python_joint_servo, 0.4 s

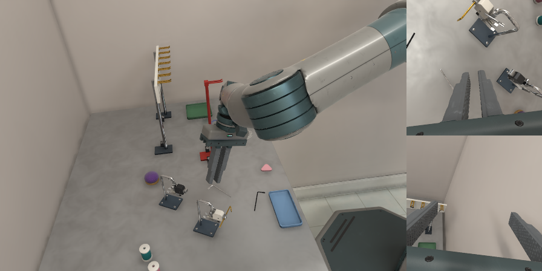R joints 139 20 -117 115 51 -47 -98, 676 49 640, 84 40 -37, 51 -82 28, 128. L joints 67 77 -98 116 53 -79 27, 441 561 92, 5 37 -93, 36 86 36, 16. Torso joints 821. Camera -49 1059 769, 58 -56 -59, -73 -67 -8
right.servo_j([2.429, 0.357, -2.042, 2.012, 0.891, -0.814, -1.712])
right.gripper.move(0.128)
left.servo_j([1.175, 1.350, -1.711, 2.031, 0.922, -1.381, 0.475])
left.gripper.move(0.016)
torso.move(0.821)

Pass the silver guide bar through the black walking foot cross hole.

right.servo_j([2.429, 0.357, -2.041, 2.013, 0.891, -0.814, -1.711])
left.servo_j([1.190, 1.232, -1.643, 1.759, 1.294, -1.384, 0.428])
